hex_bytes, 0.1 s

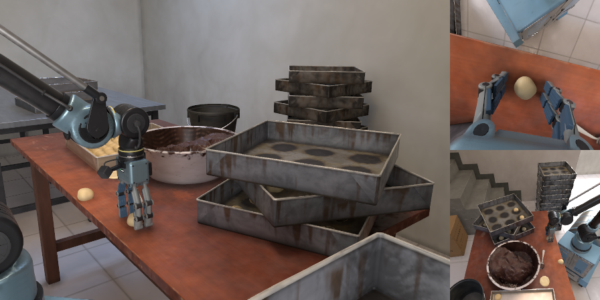R -232 456 981, 0 100 0, -61 0 79, 78. Camera 478, 0 27 96, 100 0 0

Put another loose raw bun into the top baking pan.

7FE803806800800800AE1
